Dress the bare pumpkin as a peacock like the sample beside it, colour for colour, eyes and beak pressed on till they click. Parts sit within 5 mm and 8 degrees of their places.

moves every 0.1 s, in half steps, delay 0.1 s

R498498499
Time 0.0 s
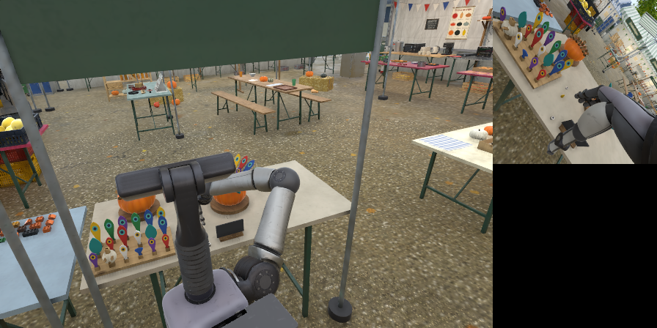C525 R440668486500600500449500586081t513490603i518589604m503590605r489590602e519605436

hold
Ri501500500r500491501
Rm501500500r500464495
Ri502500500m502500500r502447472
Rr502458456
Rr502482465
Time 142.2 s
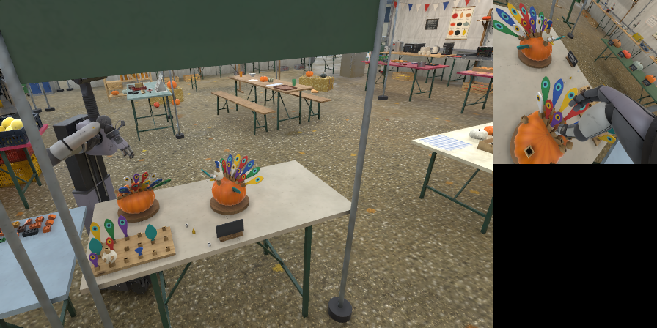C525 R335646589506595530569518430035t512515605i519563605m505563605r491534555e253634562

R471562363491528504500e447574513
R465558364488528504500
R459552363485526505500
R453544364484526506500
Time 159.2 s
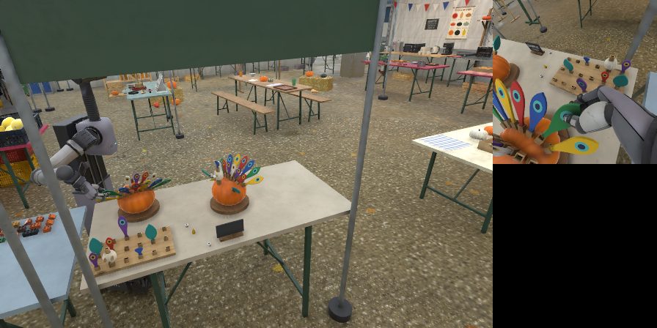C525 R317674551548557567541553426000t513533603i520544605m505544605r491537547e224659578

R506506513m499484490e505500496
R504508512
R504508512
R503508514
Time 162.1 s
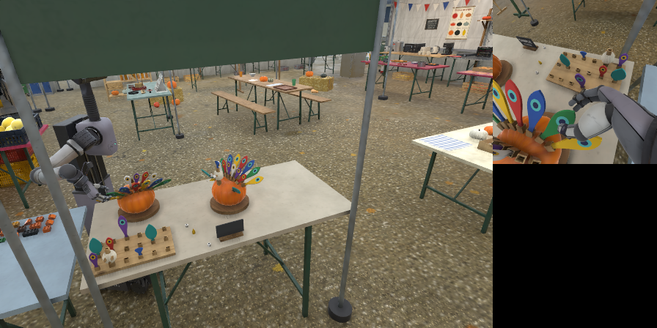C525 R317673550547558566535556425035t513515605i521563605m505563605r491534555e226657576

R541476439483500501500i499500500r500500501
R571494441476502501500
R599512444467502500500
R618526449461502501500
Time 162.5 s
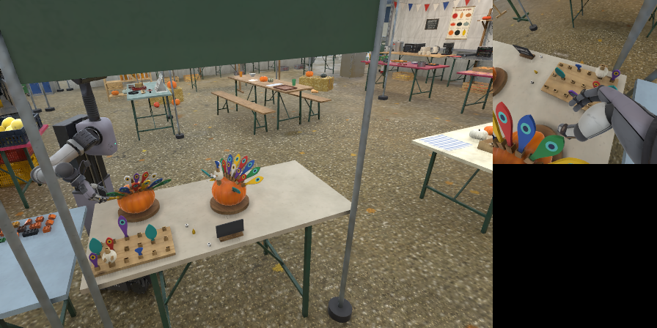C525 R322670540547563561535550421035t513515605i520563605m505563605r491534556e232653571

R627534453458500502500
R630538455457500501500
R631542457457502501500
R628544458458502499500
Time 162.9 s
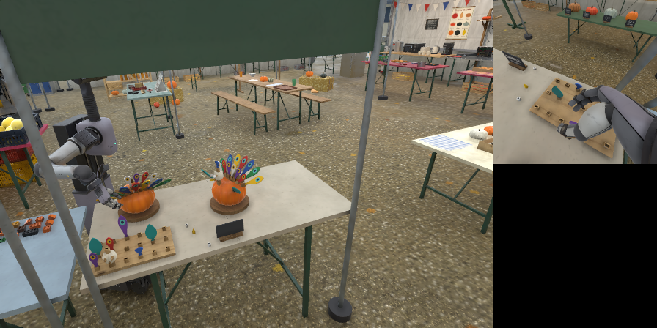C525 R343675530546576545535531412035t513516605i520563605m505563605r491534556e246642563

R622552461458502499500
R612560465462500500500
R590566474469500500500
R565568484479500499500
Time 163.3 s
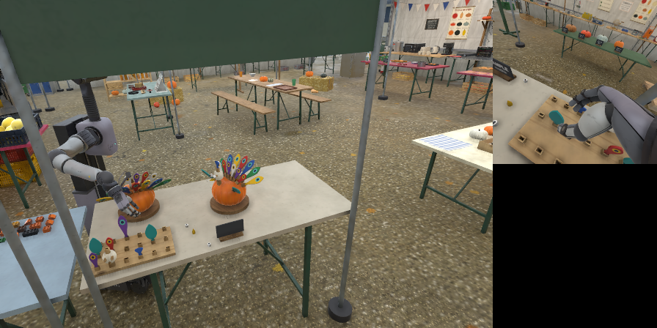C525 R364684522546585525534509406035t513516605i520563605m505563605r491534556e268628562

R536558492487500499500
R515544498
R504526500
hold
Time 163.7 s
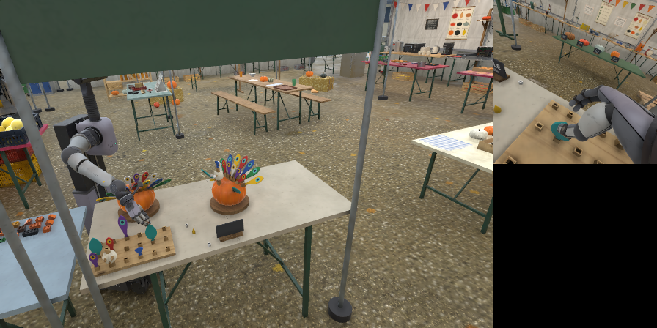C525 R373695519546587517534500406035t513516605i520563605m505563605r491534556e283628565

hold
hold
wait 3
R496496502
hold
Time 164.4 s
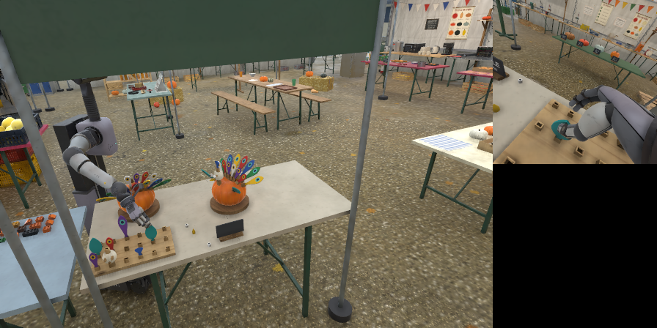C525 R373696519546587517534500406035t513516605i520563605m505563605r491534556e283629565

hold
hold
hold
R498510503t500505500i500496500m500495500
R498522503501502498500
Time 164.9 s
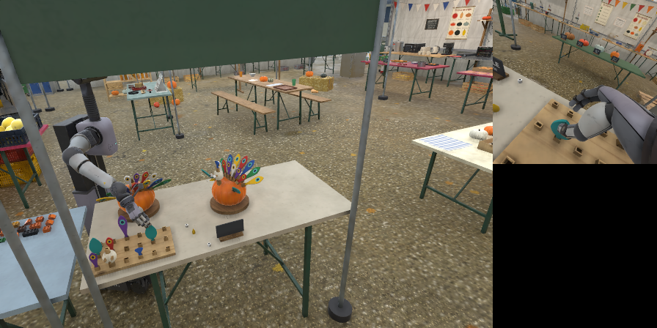C525 R373696519546587517534500406035t513516605i520563605m505563605r491534556e283628565

R496540502t500505500i500496500m500495500
R499550502t500505500i500496500m500494500
R497550501t500505500i500496500m500495500
R498538503t500505500i500496500m500494500
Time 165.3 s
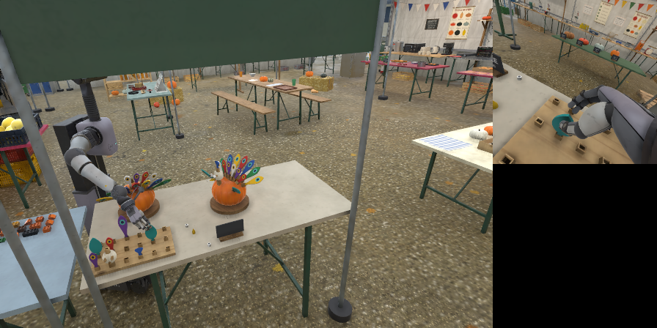C525 R373703519547587517533500406022t513522605i520558605m505555606r491534556e286631566

R498522503t500504500i500496500m500494500
Rt500505500i500496500m500494500
R499500502t500505500i500496501m500494500
Rt500505500i500496501m500494500
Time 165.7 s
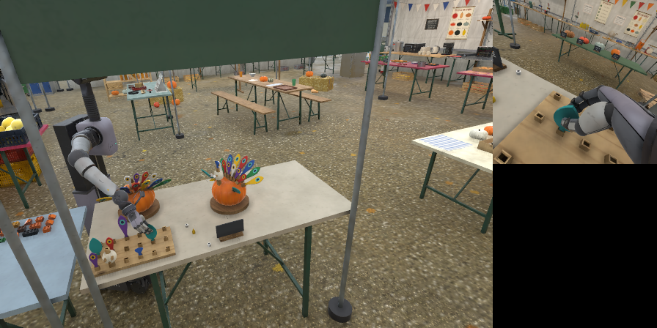C525 R373708519547587517533500406010t513528605i520553605m505548606r491534556e287633566

Rt500505500i500495500m500494500
Rt500502500i500493499m500499499
Rt500500499i500493500
Rt500503499i500496500m500497499
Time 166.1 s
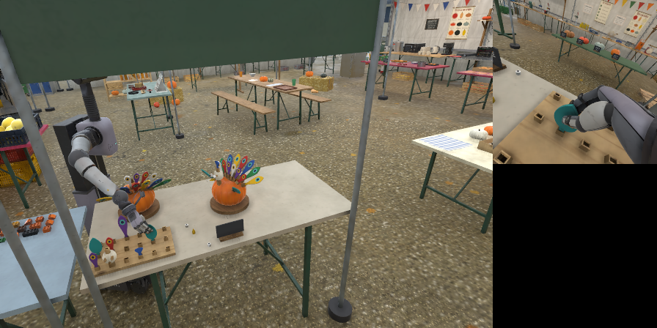C525 R373707519547587517533500406003t513530605i520546606m505545606r491534556e287633566

Rt501516494i499495497m500491496r500500499
Rt503529487i497490494m499486492r500500497
Rt505536480i496486492m498483489
R500494504t504534481r500500498
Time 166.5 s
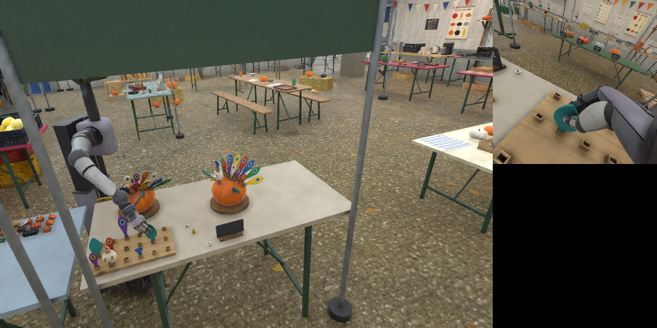C525 R373707519547587517533500406000t513532604i519545605m506544605r491534554e287633566

R500482504r500500498
R498462503t505534480m498482489r500500498
R498434503i493488494r500500498
R499408509e456470487
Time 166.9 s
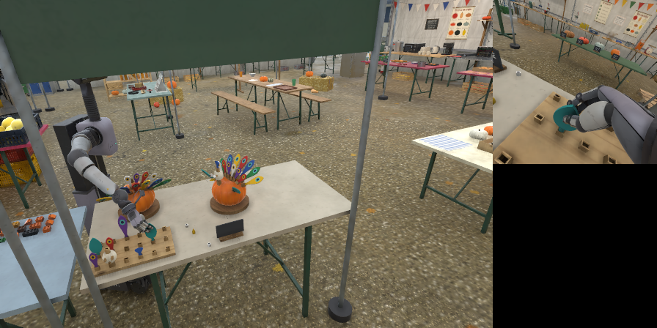C525 R373704519547587517533500406000t513532604i524543604m505544606r491534551e285630565

R498382518496500502500i493487493r500501498e448466486
R500364531495500504500e444464488
R500356549491500506500e446464492
R500356567487502509500t506532482i496484492r500501498e456468496
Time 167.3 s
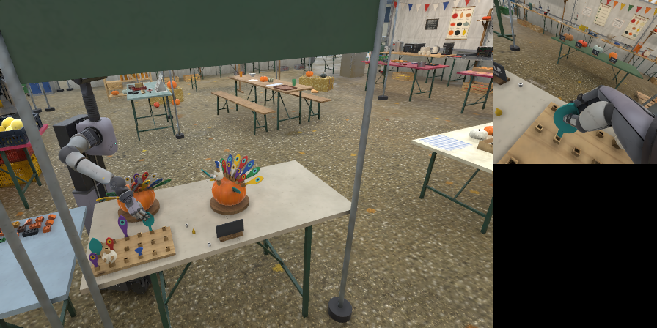C525 R373684522546588515533499406000t513533604i519546605m505544606r491535549e276624563

R500366585483502513500
R501374600480502513500
R501386614478504517500
R501396626477504518500
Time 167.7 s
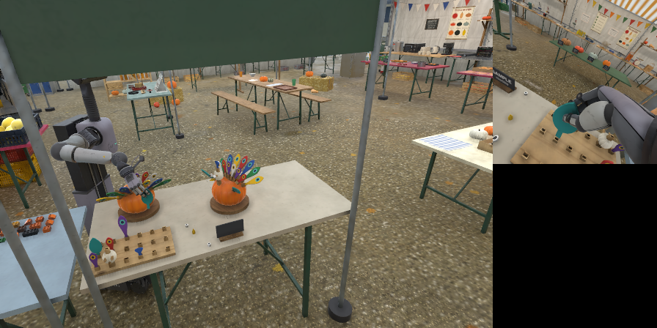C525 R373661536540592505533491406000t514533604i523545605m505544606r491536548e272618564

R503412637474504519500
R502426646473504521500
R503444653470504521500e564426548
R502460658469504523500t504533481i493484491r500501499e577426561
